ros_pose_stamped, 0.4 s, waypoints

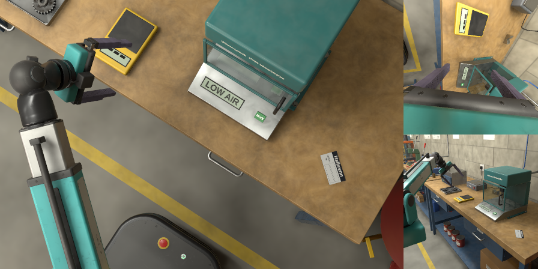R 592 351 246, 55 -29 -78, 83 9 55, 128. Camera 422 -31 1441, 12 9 -99, 54 -84 -1
pose: {position: {x: 0.5919, y: 0.3505, z: 0.2459}, orientation: {x: 0.667, y: 0.668, z: 0.094, w: 0.314}}
gripper: {position: 0.1280}

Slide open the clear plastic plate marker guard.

pose: {position: {x: 0.6086, y: 0.2509, z: 0.2409}, orientation: {x: 0.832, y: 0.485, z: 0.123, w: 0.239}}
gripper: {position: 0.0820}
